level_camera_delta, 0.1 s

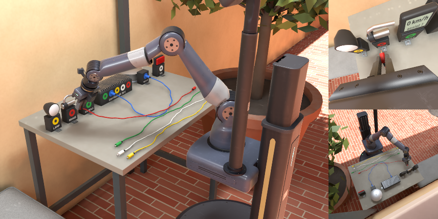R -366 788 1530, -41 86 29, 58 0 82, 13. Base. Camera 886, 0 46 89, 100 -1 0

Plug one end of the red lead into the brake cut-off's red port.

R492501505500500500487 B500500500
